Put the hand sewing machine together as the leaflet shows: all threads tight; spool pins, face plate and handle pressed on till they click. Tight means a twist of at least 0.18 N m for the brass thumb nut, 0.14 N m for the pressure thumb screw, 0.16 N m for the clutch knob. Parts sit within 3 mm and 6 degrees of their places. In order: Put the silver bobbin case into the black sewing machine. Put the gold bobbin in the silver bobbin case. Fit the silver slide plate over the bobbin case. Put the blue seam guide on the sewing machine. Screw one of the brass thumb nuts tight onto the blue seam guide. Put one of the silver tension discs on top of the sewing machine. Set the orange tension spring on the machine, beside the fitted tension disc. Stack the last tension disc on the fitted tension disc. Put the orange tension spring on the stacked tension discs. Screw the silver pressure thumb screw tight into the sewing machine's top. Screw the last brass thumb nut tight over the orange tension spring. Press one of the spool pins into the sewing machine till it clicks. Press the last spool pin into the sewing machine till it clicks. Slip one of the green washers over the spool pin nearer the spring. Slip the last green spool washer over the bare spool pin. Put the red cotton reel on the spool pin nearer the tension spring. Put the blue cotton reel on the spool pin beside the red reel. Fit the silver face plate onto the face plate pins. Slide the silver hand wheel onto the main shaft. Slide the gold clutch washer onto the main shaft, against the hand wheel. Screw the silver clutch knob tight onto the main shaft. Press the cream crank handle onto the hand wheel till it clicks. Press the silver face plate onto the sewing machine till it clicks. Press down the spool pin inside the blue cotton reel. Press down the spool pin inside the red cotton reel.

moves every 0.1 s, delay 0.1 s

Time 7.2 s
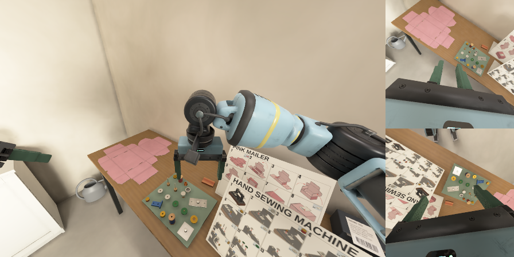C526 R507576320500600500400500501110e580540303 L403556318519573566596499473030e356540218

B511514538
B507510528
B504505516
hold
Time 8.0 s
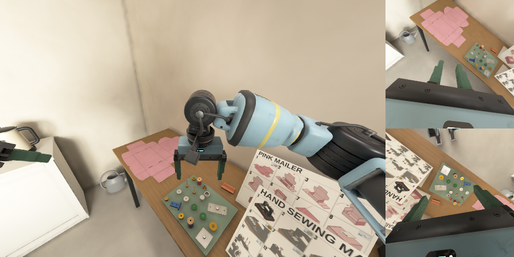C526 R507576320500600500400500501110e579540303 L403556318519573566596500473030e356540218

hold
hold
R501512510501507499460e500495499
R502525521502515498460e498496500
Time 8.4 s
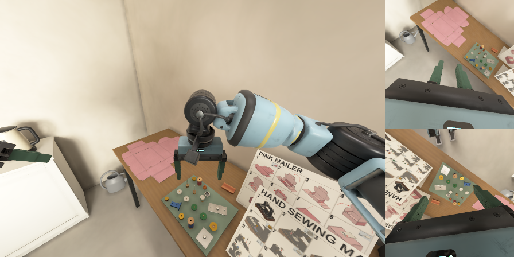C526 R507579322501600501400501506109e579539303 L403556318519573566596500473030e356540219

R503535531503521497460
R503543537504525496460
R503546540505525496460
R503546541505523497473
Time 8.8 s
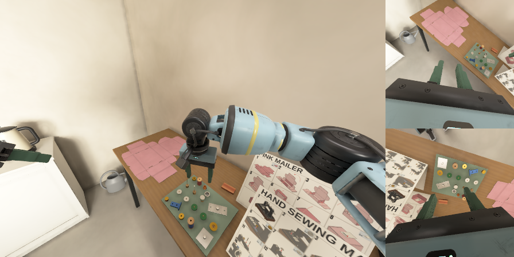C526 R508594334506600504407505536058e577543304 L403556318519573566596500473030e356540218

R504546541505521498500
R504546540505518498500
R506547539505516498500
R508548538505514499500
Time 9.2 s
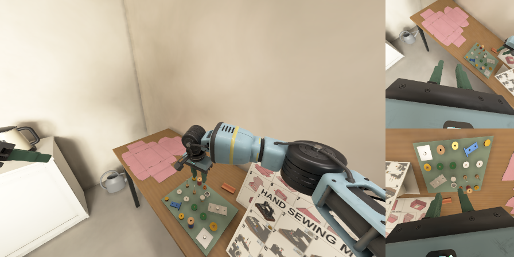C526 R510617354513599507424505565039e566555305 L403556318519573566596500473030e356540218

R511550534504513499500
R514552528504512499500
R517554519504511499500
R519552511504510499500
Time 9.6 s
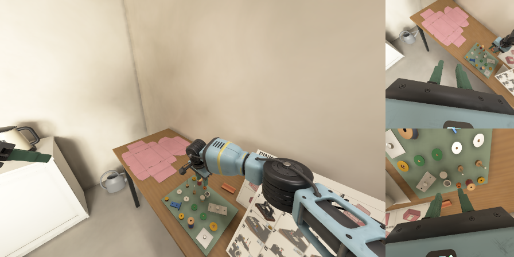C526 R516640366516598509438503578039e556568304 L403556318519573566596500473030e356540218

R516543504503508500500
R511532500502506500500
R506517499502503500500
hold
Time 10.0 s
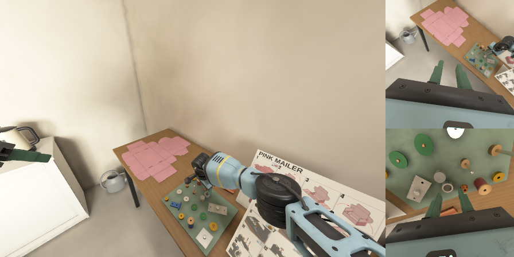C526 R521654367517598511445500584039e555576302 L403556318519573566596500473030e356540218

hold
R499500500
hold
hold
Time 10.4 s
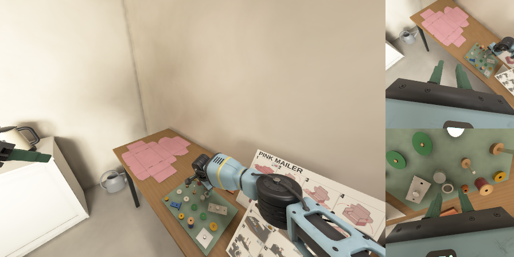C526 R521654367517598512445500584039e555576302 L403556318519573566596500473030e356540218

R502506499
R503511498
R502512498
R501509500
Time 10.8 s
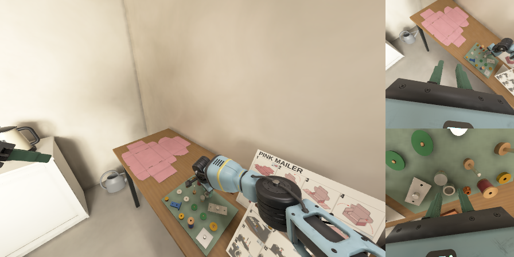C526 R522658366517598512445500584039e555578301 L403556318519573566596500473030e356540218

R500507500
R500504500
hold
hold
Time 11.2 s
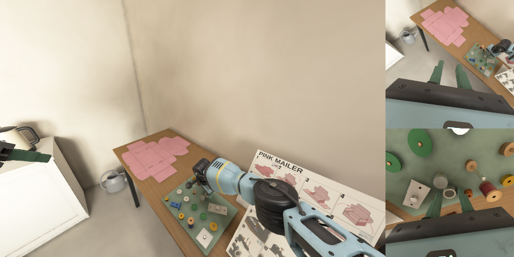C526 R522660366517598512445500584039e554579301 L403556318519573566596500473030e356540218

R500500500499500500487
hold
R499500500
hold
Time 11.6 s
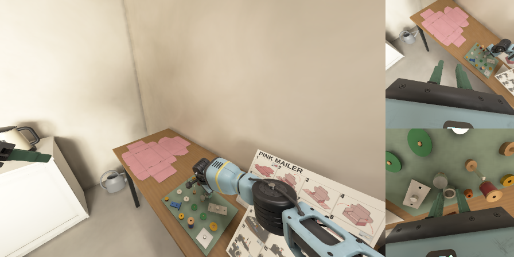C526 R522660366517598511445501584029e553579300 L403556318519573566596500473030e356540218

hold
R500500500500500500496
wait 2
R501491500500501500500
R501480500500502500500
R505469500500504500500
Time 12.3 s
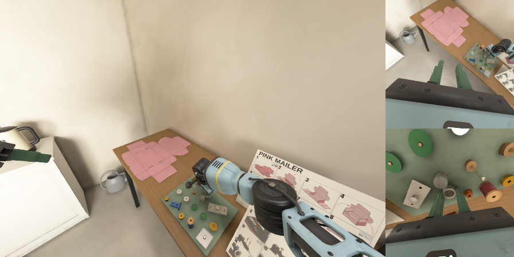C526 R522657366518598511446500584029e556577302 L403556318519573566596500473030e356540218

R509462500500507501500
R514452499500510502500
R520446498500512501500
R525444496499512501500
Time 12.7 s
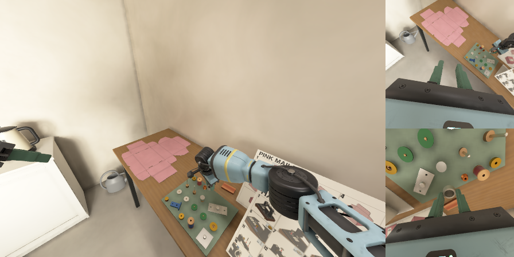C526 R527638366517598509457499590029e569565304 L403556318519573566596500473030e356540218

R528446494499512501500e535475499
R531448492500512501500
R535451490500511501500
R539454487499511501500
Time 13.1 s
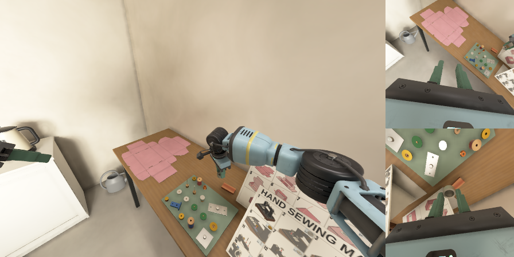C526 R540615363517598507473498596029e585554303 L403556318519573566596499473030e356540218

R541459484499511501500
R544462482500511501500
R547465480500511501500
R549471478499510501500
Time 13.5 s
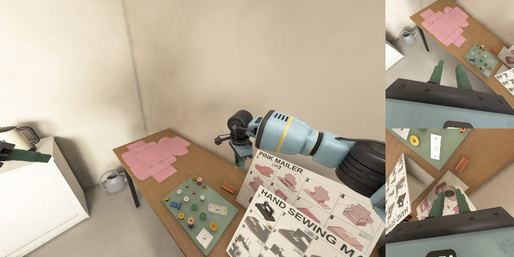C526 R559596356516599504490497599029e604546295 L403556318519573566596500473030e356540218

R551476476499510500500
R552481473499510500500
R552485471500510501500
R552490468499510501500
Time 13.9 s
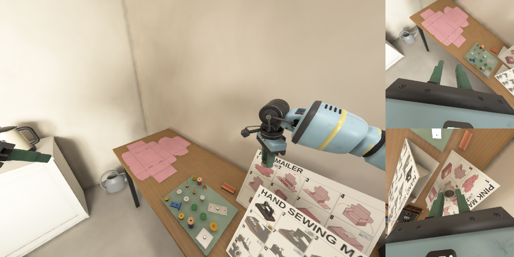C526 R581586344516599501505498600029e622543281 L403556318519573566596499473030e356540218

R551495467499509500500
R550499467499509500500
R550503465499509500500
R549507463499509500500
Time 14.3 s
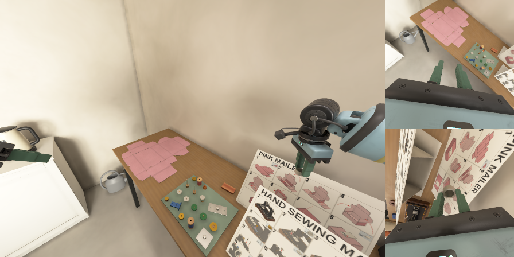C526 R601584332515599499518498598029e633545268 L403556318519573566596500473030e356540218

R548511461499508499500
R545514461499508499500
R543517460499508500500
R541520459499508500500
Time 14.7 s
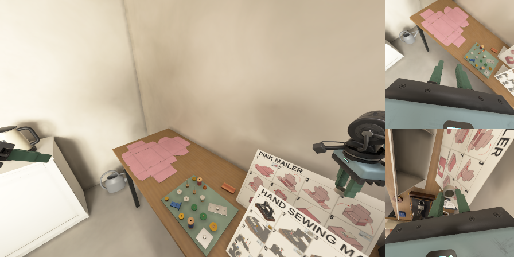C526 R622589315516599496530499595029e644549247 L403556318519573566596500473030e356540218

R539522458499509499500
R536524457499508499500
R534526457499508500500
R531529456499508500500e499507453
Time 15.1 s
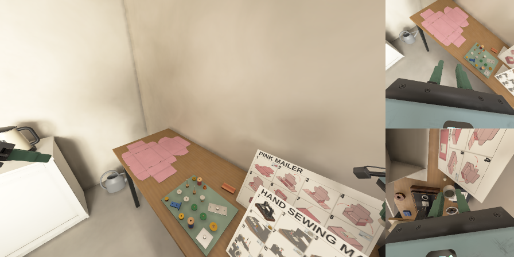C526 R641600293515599493544500590029e648553219 L403556318519573566596500473030e356540218

R529531455500508499500
R525532454500508499500
R521533452499508499500
R516535452499508499500e489502461
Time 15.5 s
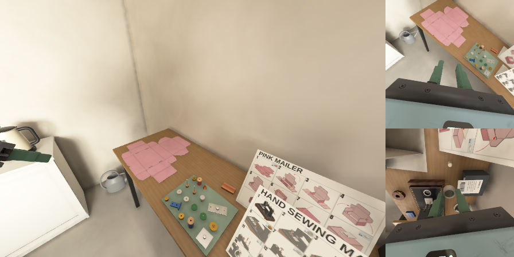C526 R654614273515598490555500584029e644554199 L403556318519573566596500473030e356540218

R512535453499508499500e488502464
R507536452499509499500e487500466
R501536452499508499500e486499468
R495531459500507499500e486499472
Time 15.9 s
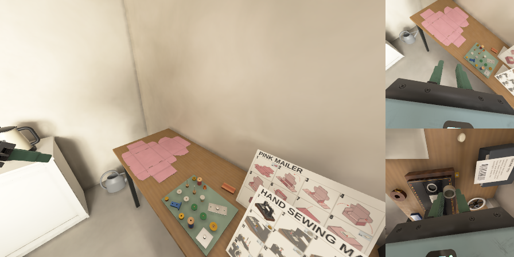C526 R658631252515598486565501576029e639555185 L403556318519573566596500473030e356540219

R492524467500506499500e488499478
R492518477500504500500
R492513485500503500500
R495508492
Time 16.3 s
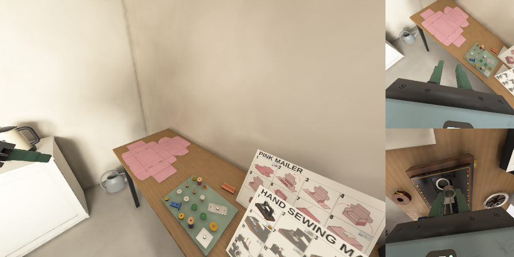C526 R655641239515598485571500571029e635554178 L403556318519573566596500473030e356540218

hold
R500500500
hold
R500500500
hold
R500501500
R499506500499500500500
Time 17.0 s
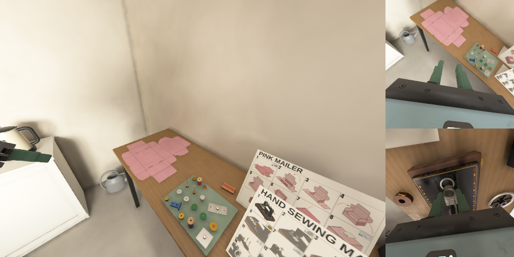C526 R654642237515598485571500570029e634554177 L403556318519573566596500473030e356540218

R498511499
R498512498
R499510499
R499506500e500504500
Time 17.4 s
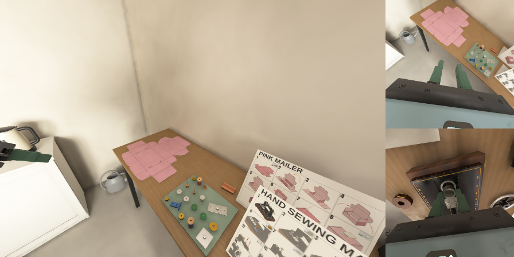C526 R653646237515598484571500570029e636554179 L403556318519573566596500473030e356540218

R499503500
hold
hold
hold
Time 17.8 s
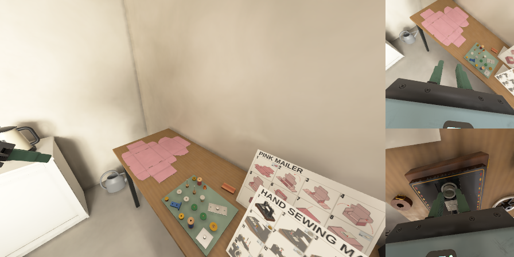C526 R653648237515598484571500570029e636555179 L403556318519573566596500473030e356540218

R500500500500500499500
hold
R500503500
R500504500
R500503500
